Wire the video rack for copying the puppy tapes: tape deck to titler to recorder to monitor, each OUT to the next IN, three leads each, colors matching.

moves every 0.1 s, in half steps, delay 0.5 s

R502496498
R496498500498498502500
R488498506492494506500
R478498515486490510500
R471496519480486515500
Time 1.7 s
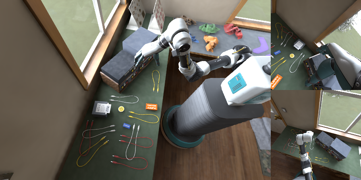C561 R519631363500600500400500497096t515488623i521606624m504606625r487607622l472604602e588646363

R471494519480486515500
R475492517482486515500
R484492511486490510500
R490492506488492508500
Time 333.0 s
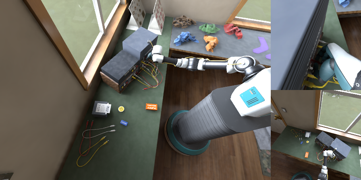C561 R533728461442582500557540571000t516536606i519557608m507545563r490543556l478541551e622691416

Rt500498500i500502500
Rt500496500i499504500
Rt501492500i499510499m500499503r500499502l500500501
Rt501491501m500499507r500500504l501499504
Rt500496500i499505500m500498507r500499504l500499503
Rt500501500i500501500m500499507l501498505
Ri500499500m500500505r500497504l500500503
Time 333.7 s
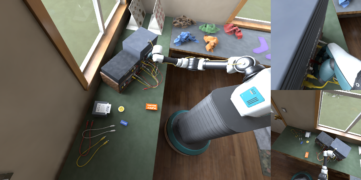C561 R533727461442582500557540571002t516534607i519557609m507545563r490543556l478541551e622691416

Rr500498504l500500503
Rr500499504l500500502
R504492499
R508486497r500500502
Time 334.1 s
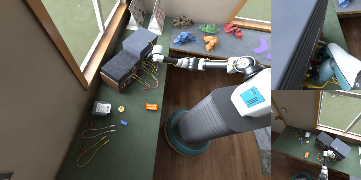C561 R533727461442582500557540571014t517526607i517566608m507544569r490543560l478541554e622691416

R516476498l501500501
R530458486502498500500
R545438466502494500500
R548436442506486501500
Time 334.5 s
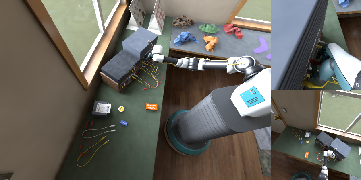C561 R533727461442582500557540571011t517528607i517566608m507544574r490540564l478540558e622691416

R537452426510474499500
R519478422512466498500
R505494424514462498500l500499500
R500504427516462500500
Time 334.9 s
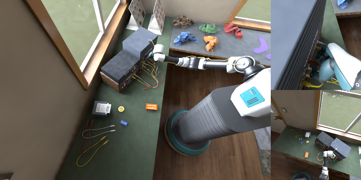C561 R535724461442582500557540572011t517528607i517566608m507544574r490540566l479540559e625691419

R502510432518462501500
R503514432518462501500
R505520432518462501500
R505532432516462502500
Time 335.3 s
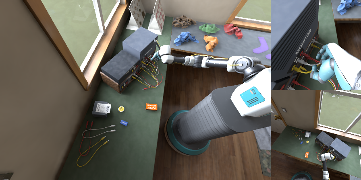C561 R543715447443582496544534583011t517528607i517566608m507544574r490540566l479540559e636694423

R503548432516462502500
R501552434514462500500
R499548435512460500500
R496538439512460500500
